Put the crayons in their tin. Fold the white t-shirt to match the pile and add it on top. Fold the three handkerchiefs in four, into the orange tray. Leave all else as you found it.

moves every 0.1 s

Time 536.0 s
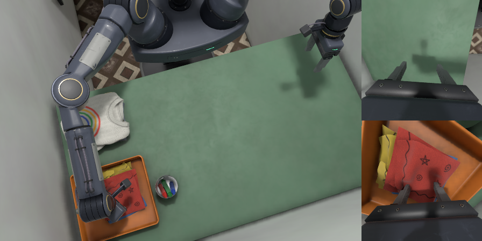C575 R443745240500600500575501434062e425673315 L612708357503598480488521597080e586603427

R499500502
hold
hold
hold
R500498501
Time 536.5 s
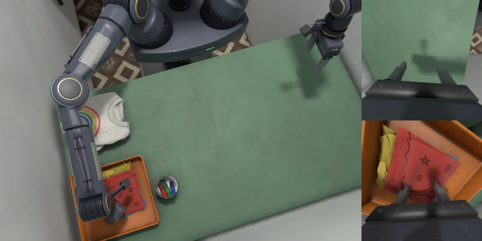C575 R443745240500600500575501434062e424673315 L612708357503598480488521597080e586603427

R500496501
R500493501
R500491501
R500489501
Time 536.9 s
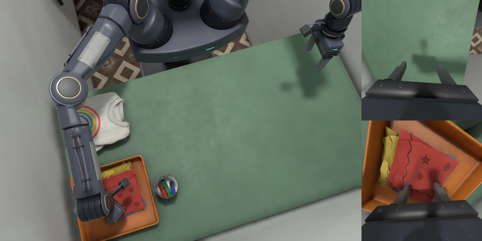C575 R443742241500600500575501434063e424672316 L612708357503598480488521597080e586603427

R500489502
R498489504
R495490505e493498504
R494491507
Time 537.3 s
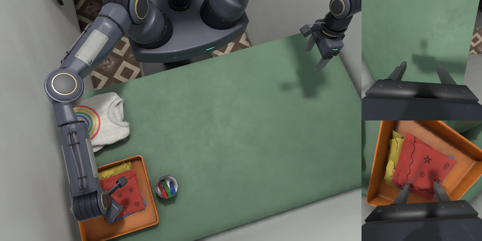C575 R442738242500600500575500434063e422669317 L612708357503598480488521597080e586603427

R493493508
R493492508
R493492508
R494493507
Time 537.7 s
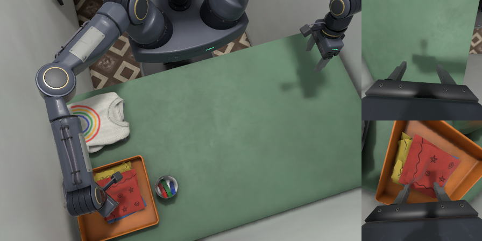C575 R439735245500600500575500434063e418667319 L611708357503598480488521597080e586603427

R495494506
R496496504
R498497503
R499498502
